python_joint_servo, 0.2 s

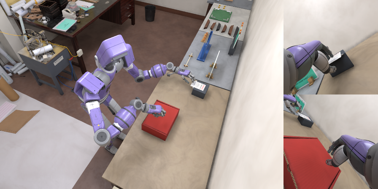R joints 88 46 -70 130 30 -66 52, 493 -36 152, 32 12 -94, 79 51 33, 24, tips 15 27 124, 24 66 125, 6 66 126, -10 40 66. L joints 38 20 35 89 67 -48 -53, 583 452 83, 70 -5 -71, -71 4 -70, 35, tips 15 -22 124, 23 -72 126, 6 -72 125, -10 -41 66. Torso joints 439. Base. Camera 706 -748 1269, -28 57 -77, 89 45 1
right.servo_j([1.528, 0.804, -1.227, 2.274, 0.518, -1.149, 0.903])
right.gripper.move(0.024)
right.move_thumb(0.015, 0.027, 0.124)
right.move_index(0.024, 0.066, 0.125)
right.move_middle(0.006, 0.066, 0.126)
right.move_ring(-0.010, 0.040, 0.066)
left.servo_j([0.658, 0.342, 0.613, 1.545, 1.162, -0.840, -0.932])
left.gripper.move(0.035)
left.move_thumb(0.015, -0.022, 0.124)
left.move_index(0.023, -0.072, 0.126)
left.move_middle(0.006, -0.072, 0.125)
left.move_ring(-0.010, -0.041, 0.066)
torso.move(0.439)
base.move(0.000, 0.000, 0.000)

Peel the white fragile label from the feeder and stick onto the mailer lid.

right.servo_j([1.530, 0.804, -1.226, 2.275, 0.520, -1.151, 0.903])
right.move_thumb(0.015, 0.027, 0.125)
right.move_middle(0.006, 0.066, 0.125)
left.servo_j([0.723, 0.337, 0.596, 1.485, 1.135, -0.837, -0.951])
left.gripper.move(0.036)
left.move_thumb(0.015, -0.021, 0.124)
left.move_ring(-0.010, -0.041, 0.067)
